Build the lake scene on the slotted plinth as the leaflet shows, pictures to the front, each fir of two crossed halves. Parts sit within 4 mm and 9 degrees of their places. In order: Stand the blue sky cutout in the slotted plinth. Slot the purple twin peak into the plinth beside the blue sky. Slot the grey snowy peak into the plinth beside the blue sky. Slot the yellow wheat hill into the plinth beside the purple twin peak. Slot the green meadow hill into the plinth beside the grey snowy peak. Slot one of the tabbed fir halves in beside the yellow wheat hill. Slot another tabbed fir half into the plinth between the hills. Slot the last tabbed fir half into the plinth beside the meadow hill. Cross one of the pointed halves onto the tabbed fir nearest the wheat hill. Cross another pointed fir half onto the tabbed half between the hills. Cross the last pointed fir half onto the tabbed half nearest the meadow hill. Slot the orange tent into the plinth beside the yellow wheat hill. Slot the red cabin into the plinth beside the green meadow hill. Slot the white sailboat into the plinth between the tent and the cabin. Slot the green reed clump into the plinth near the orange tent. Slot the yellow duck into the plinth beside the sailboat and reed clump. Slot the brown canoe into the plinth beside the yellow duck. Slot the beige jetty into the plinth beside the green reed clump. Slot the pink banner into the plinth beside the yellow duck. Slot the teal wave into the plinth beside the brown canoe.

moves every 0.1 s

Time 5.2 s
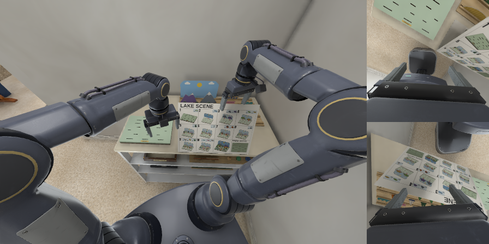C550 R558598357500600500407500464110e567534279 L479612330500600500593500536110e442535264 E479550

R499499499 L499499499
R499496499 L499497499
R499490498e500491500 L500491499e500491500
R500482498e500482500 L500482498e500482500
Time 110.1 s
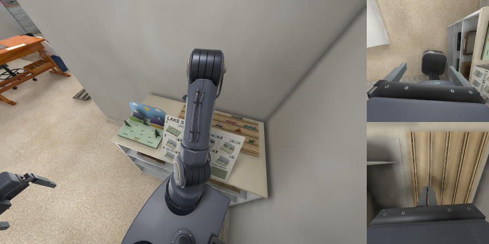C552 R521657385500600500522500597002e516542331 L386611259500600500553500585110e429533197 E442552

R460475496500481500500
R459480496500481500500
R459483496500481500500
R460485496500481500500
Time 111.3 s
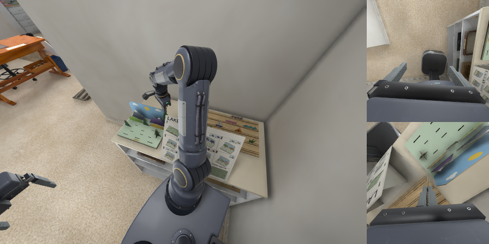C552 R469640382500600500441500581002e507540328 L386611259500600500553500585110e429533197 E442552

R459495500500482501500
R459496500500482501500
R458498501500481500500
R458500503501481500500e478513515
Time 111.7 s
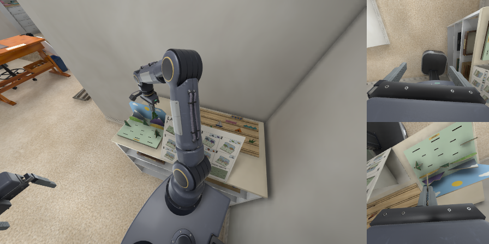C552 R450639383500600500421500561002e498544332 L386611259500600500553500585110e429533197 E442552

R459503505501482500500
R461506506500483501500
R466510508500485501500
R476514508501489501500
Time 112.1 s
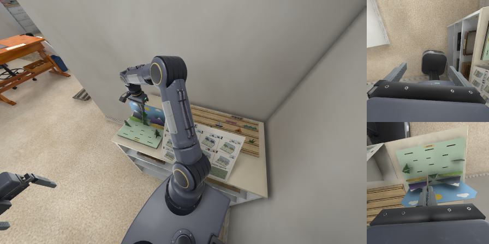C552 R434641386500600500408500539002e488551339 L386612259500600500553500585110e429533197 E442552

R486518506501494500500
R494517503
R498513501
R501506500
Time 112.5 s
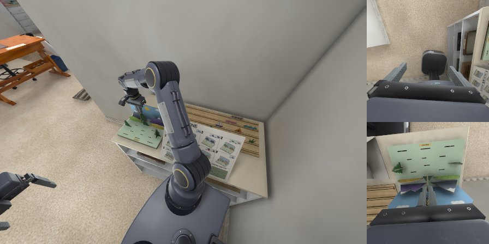C552 R430649388500600500406500534002e484555342 L386612259500600500553500585110e429533197 E442552

hold
R501500499
hold
hold
R501503503
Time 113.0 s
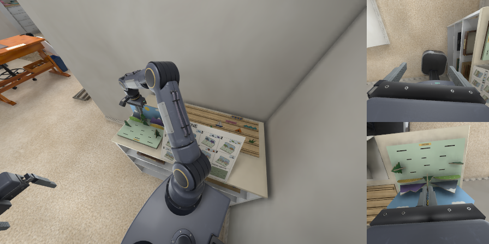C552 R430650388500600501406500534002e484556342 L386612259500600500553500585110e429533197 E442552

R502507506
R502512505
R501515501
R501517499
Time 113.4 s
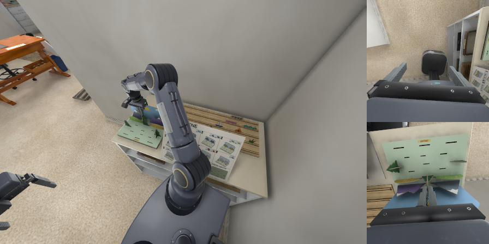C552 R430656390500600500406500535002e482558344 L386612259500600500553500585110e429533197 E442552

R501517499
R501514499
R500511499
R500505499
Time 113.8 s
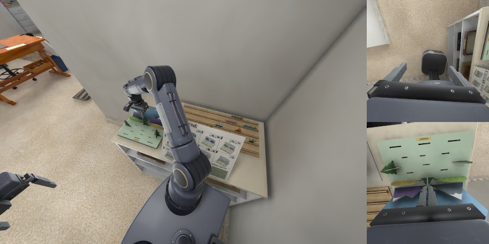C552 R430662390500600500406500535002e481561346 L386612259500600500553500585110e429533197 E442552

hold
R501499499
hold
R501500499
R501506499
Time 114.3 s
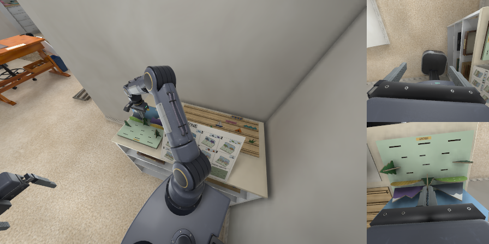C552 R430662390500600501406500535002e480561346 L386612259500600500553500585110e429533197 E442552

R500512499
R500514499
R500512499
R501508499
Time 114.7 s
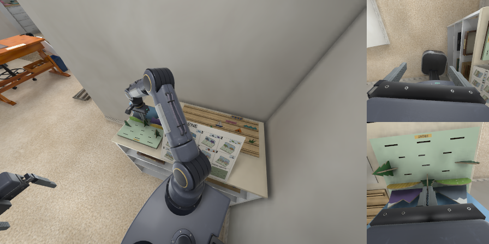C552 R430668390500600500406500535002e479564347 L386612259500600500553500585110e429533197 E442552

R501504499500500500511
hold
hold
hold
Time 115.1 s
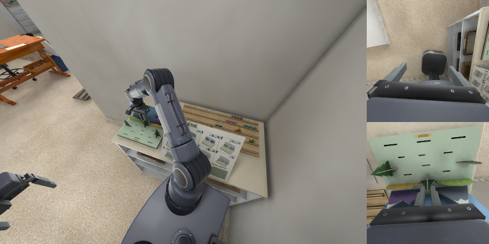C552 R430669390500600500406500535013e478564348 L386612259500600500553500585110e429533197 E442552

R500498499
R500492499
R501484499
R504473498500501500500
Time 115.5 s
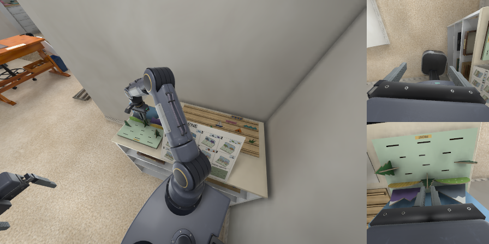C552 R430664390500600500406500535013e479563347 L386612259500600500553500585110e429533197 E442552

R510466498500503500500
R523464496500508500500
R535467494500513500500e530476487
R544474492500517500500e533476485
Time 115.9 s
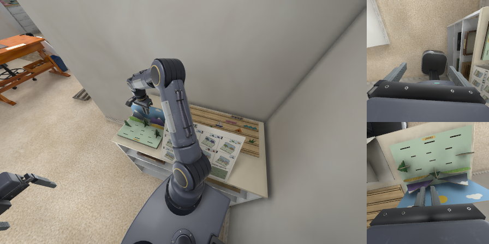C552 R441650388500600501412499548013e489553341 L386611259500600500553500585110e429533197 E442552

R548483491500518500500
R548490491499518500500
R549494491499519500500
R548497490500519500500
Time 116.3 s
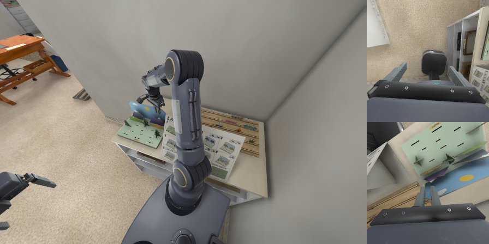C552 R462646385500600500429500570013e501545334 L386611259500600500553500585110e429533197 E442552

R549499490500519500500
R548501490500518500500
R547503490500518500509
R546505490500518499500
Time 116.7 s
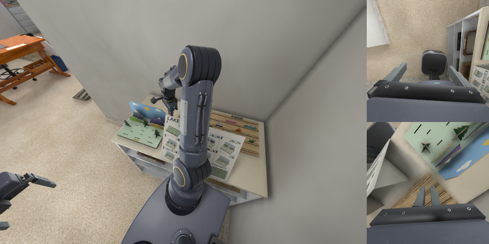C552 R483647381499600501451499587013e511540327 L386611259500600500553500585110e429533197 E442552

R547506490499518499500
R548507490499519500500
R547508490500519500500
R548509489500518500500
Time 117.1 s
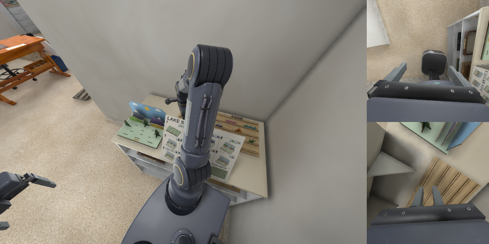C552 R503651377500600500477500597022e516538323 L386611259500600500553500585110e429533197 E442552

R548510490500518500500
R548511490500518500500
R549512490500519499500
R547512489500518499500
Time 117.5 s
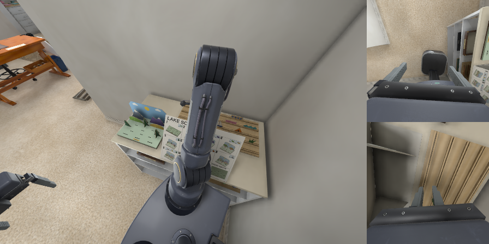C552 R524656373500600500505500600022e519538322 L386611259500600500553500585110e429533197 E442552

R547513490500518500500
R541512491500515500500
R535512492500513500500
R529509494501511499500
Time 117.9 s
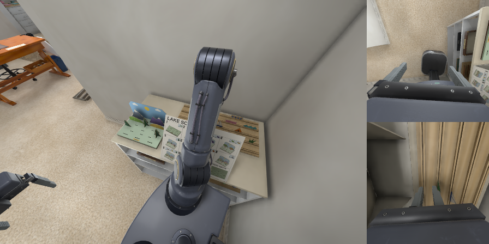C552 R540662370499600500527500596022e520540327 L386611259500600500553500585110e429533197 E442552

R522507495500509499500
R514505496500505500500
R509503497
R505501498500501500500
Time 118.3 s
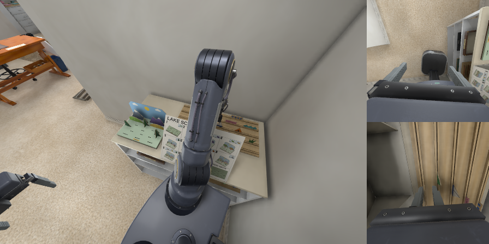C552 R546664369500600500533500594022e521542329 L386611259500600500553500585110e429533197 E442552

hold
hold
hold
R502501504
R504504510
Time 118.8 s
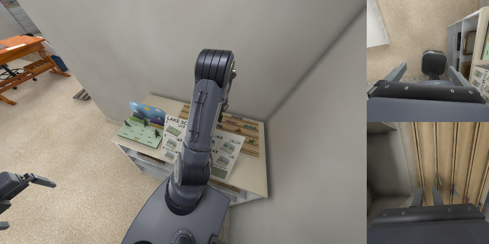C552 R547664370500600500534500594022e521543330 L386611259500600500553500585110e429533197 E442552

R506507516
R507509519
R507512515501500500500
R504513508
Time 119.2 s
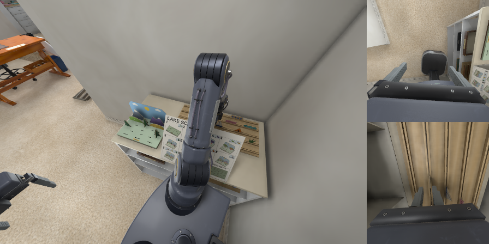C552 R549669377500600500534500594022e522548338 L386611259500600500553500585110e429533197 E442552

R502511502
R501508500
hold
hold
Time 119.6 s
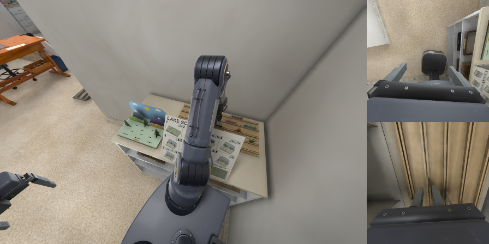C552 R550673378500600500534500594022e522551341 L386611259500600500553500585110e429533197 E442552

R500499499
R500499499500500500478
hold
hold
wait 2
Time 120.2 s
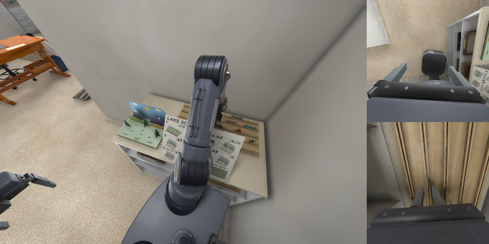C552 R550673378500600500534500594013e522551341 L386611259500600500553500585110e429533197 E442552

hold
hold
hold
R500495499
R500489499
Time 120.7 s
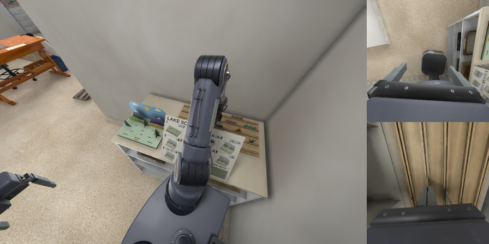C552 R550672378500600500534500594002e522550340 L386611259500600500553500585110e429533197 E442552

R498482499e500490488
R493477499e499486483
R482474499500498500500
R469474499500494500500
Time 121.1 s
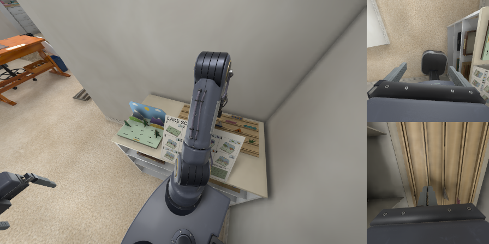C552 R546663378500600500533500594002e521545334 L385611259500600500553500585110e429533197 E442552

R459476500500490500500
R454479501500488500500
R452482502500488500500
R450484501500487500500
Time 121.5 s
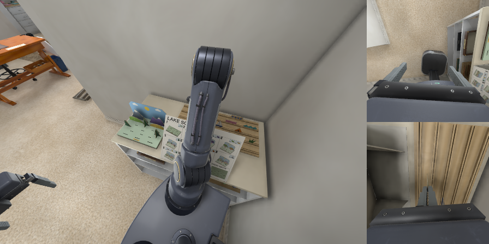C552 R527654379500600501517499599002e518539325 L386611259500600500553500585110e429533197 E442552

R449485501500485500500
R450486501500484501500
R449487502500484501500
R449488502500484500500
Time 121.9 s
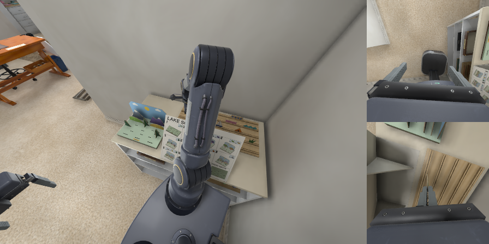C552 R504648380500600501494499600002e516538322 L386611259500600500553500585110e429533197 E442552

R449489502500483500500
R449490501500483500500
R448490502500482500500
R448490502500482501500
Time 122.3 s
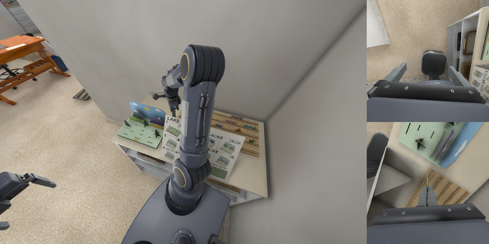C552 R482644381501600500469500595002e511539325 L386611259500600500553500585110e429533197 E442552

R448491502500482501500
R449492502500482500500
R449493502500483500500
R448494502500483500500
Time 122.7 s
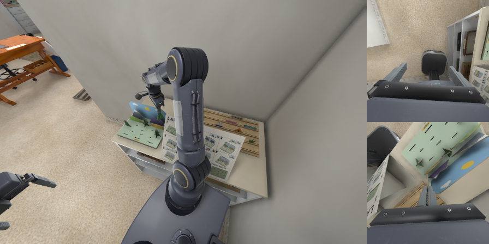C552 R459641383500600500444500583002e502542330 L386611259500600500553500585110e429533197 E442552

R449494502500482501500
R448495502500482501500
R448496502500483500500e472517514
R448497502501484500500
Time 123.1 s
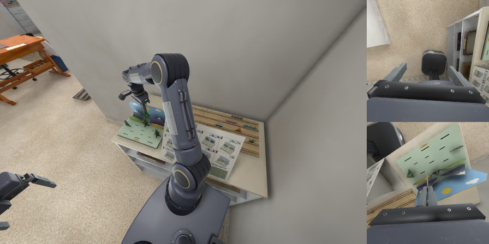C552 R437639384500600500425501566002e490548336 L386611259500600500553500585110e429533197 E442552

R448498502500484501500
R448499502500484501500
R450502502501486500500
R451504502501487500500
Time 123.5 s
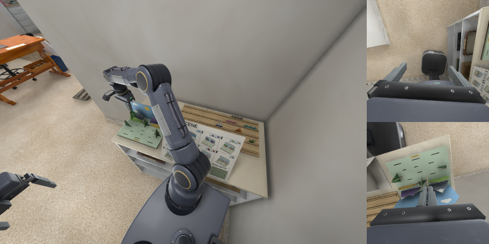C552 R415639385500600500412500547002e475558340 L386612259500600500553500585110e429533197 E442552

R455508501500488500500
R462511501500491501500
R473515501500495501500
R485517501
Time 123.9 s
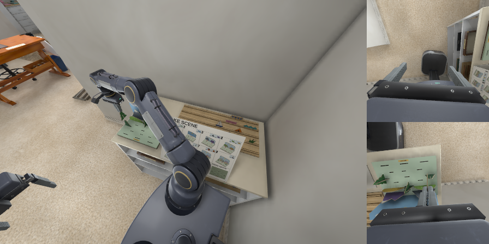C552 R398644386500600499406500535002e461571341 L386612259500600500553500585110e430533196 E442552

R494516500
R499511499
R501506499
R501502499
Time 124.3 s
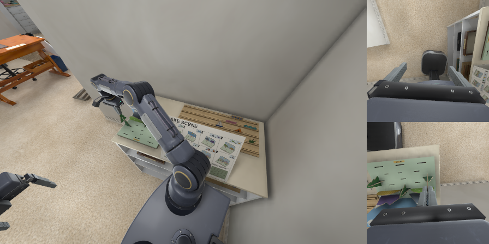C552 R396649386500600500406500535002e459574342 L386612259500600500553500585110e430533196 E442552

hold
hold
R501499499501499500500
hold
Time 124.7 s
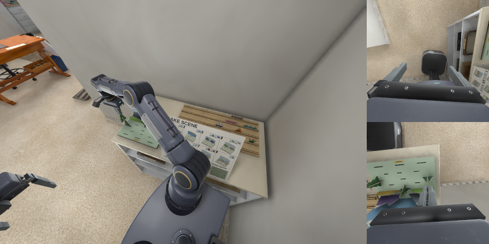C552 R396650386500600500406500534002e459574342 L386612259500600500553500585110e430533196 E442552

R501499499500500500500
R502501502
R503505506
R503510506
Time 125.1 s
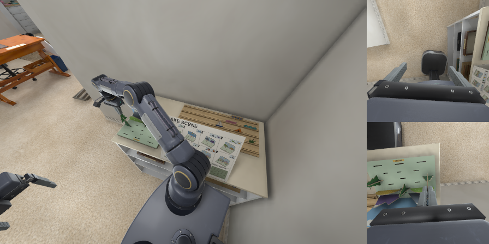C552 R397651387500600500406500534002e459576343 L386612259500600500553500585110e429533197 E442552

R502514503
R501517500
R501518499
R501515499
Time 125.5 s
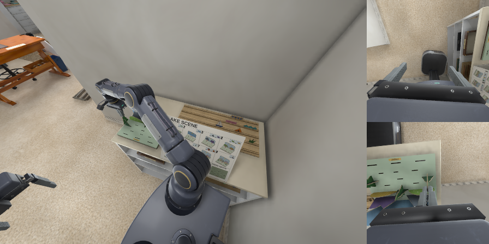C552 R397658388500600500406500534002e458579344 L386612259500600500553500585110e429533197 E442552

R501512499
R500508499
hold
R501505499
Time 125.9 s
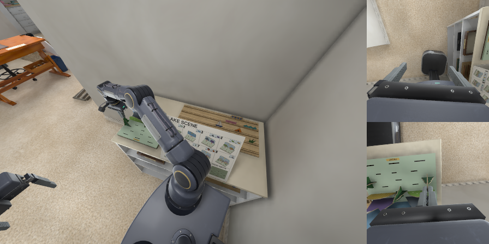C552 R396660389500600500406500534002e458580344 L386612259500600500553500585110e429533197 E442552

hold
hold
R501500499
R501494499
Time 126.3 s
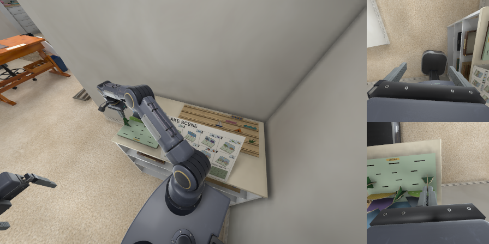C552 R397660388500600500406500534002e458580344 L386612259500600500553500585110e429533197 E442552

R501486499
R501479499
R501478499
R501481499
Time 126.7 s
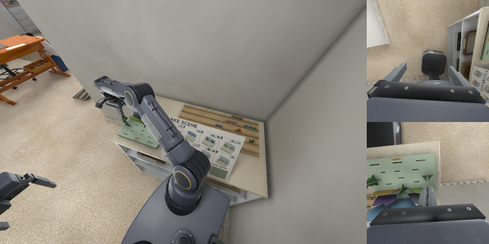C552 R397652388500600500406500534002e459577343 L386611259500600500553500585110e429533197 E442552

R501489499
R501495499
hold
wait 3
R501499498
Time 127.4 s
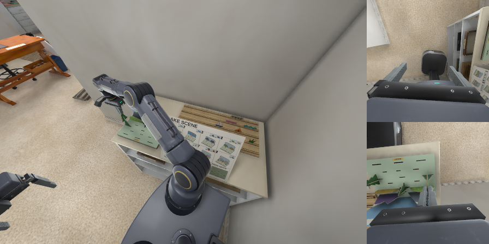C552 R397651388500600500406500534002e459576343 L386612259500600500553500585110e429533196 E442552

hold
hold
hold
R500501499
R500504499
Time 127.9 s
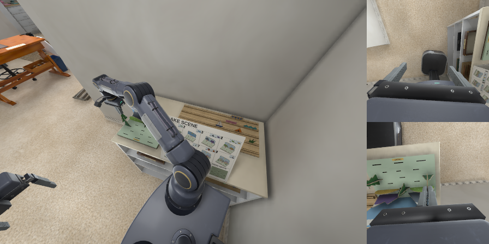C552 R397651388500600500406500534002e459576343 L386612259500600500553500585110e429533197 E442552

R500510499
R501515499
R501517499
R501516499
